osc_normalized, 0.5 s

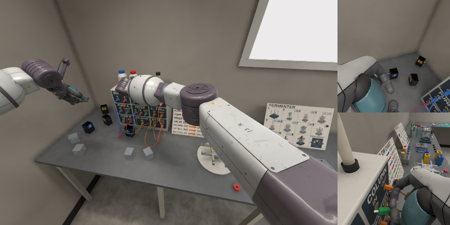R 896 62 1064, 49 -5 -87, -26 -96 -10, 0, tips 26 48 134, 35 63 136, 9 56 79. L 780 423 1186, 38 -45 -81, -37 -88 31, 6, tips 24 -39 133, 26 -77 135, 9 -54 93. Base. Camera 151 -6 1537, 81 -6 -58, -7 -100 0

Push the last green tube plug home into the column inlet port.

[-0.042, -0.109, -0.130, 0.000, 0.000, 0.000, 1.00, 0.006, 0.013, -0.009, 0.006, -0.009, -0.003, 0.000, 0.000, 0.000, 0.000, 0.000, 0.000, 0.000, 0.000, 0.000, 0.89, 0.000, 0.000, 0.000, 0.000, 0.000, 0.000, 0.000, 0.000, 0.000, 0.000, 0.000, 0.000]
